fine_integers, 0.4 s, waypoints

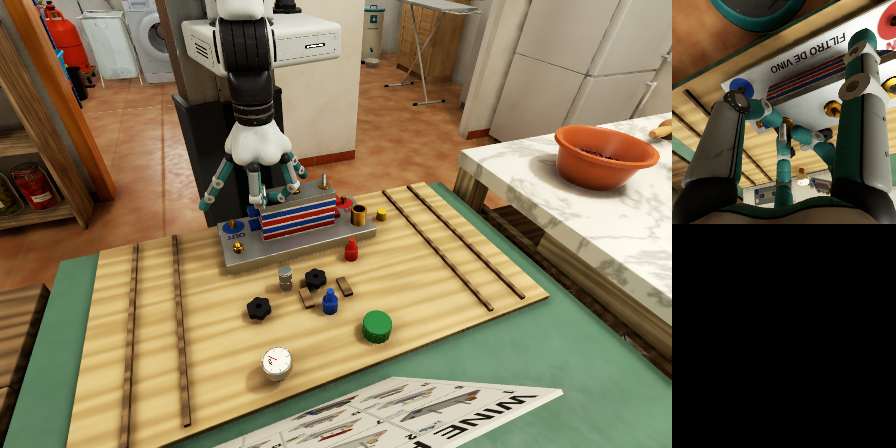R 429 -157 120, 0 0 -100, 100 -3 0, 17, tips 0 -17 132, 99 -32 141, 10 13 133, -10 13 133, -100 -33 140. Base. Camera 914 -370 481, -61 48 -63, 60 80 3
42902,-15747,12013,-22568,-21852,-34,1731,0,-1692,13249,9877,-3226,14074,955,1338,13273,-1013,1316,13273,-10002,-3252,13994,0,0,0

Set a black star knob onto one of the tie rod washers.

42902,-15747,13213,-22604,-21871,54,2924,0,-2384,13244,10705,-3474,13489,1389,1894,13269,-1394,1874,13263,-10602,-3451,13594,26,-16,-1
